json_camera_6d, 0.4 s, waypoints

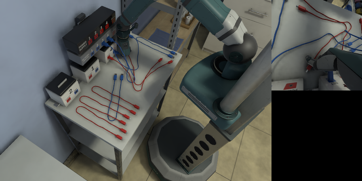R -79 -240 1165, -28 -5 96, 22 97 12, 0, tips 59 54 110, 21 45 119, 5 40 64. Base. Camera 841, 5 -56 -82
{"arm": {"position": [-0.079, -0.240, 1.165], "rotation": [0.936, -0.240, 0.257, 0.217, 0.969, 0.117], "gripper": 0.000, "thumb": [0.059, 0.054, 0.110], "index": [0.021, 0.045, 0.119], "middle": [0.005, 0.040, 0.064]}, "base": [0.000, 0.000, 0.000]}

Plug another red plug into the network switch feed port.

{"arm": {"position": [-0.068, -0.243, 1.172], "rotation": [0.963, -0.170, 0.211, 0.151, 0.983, 0.103], "gripper": 0.000, "thumb": [0.059, 0.055, 0.110], "index": [0.021, 0.045, 0.119], "middle": [0.005, 0.040, 0.064]}, "base": [0.000, 0.000, 0.000]}
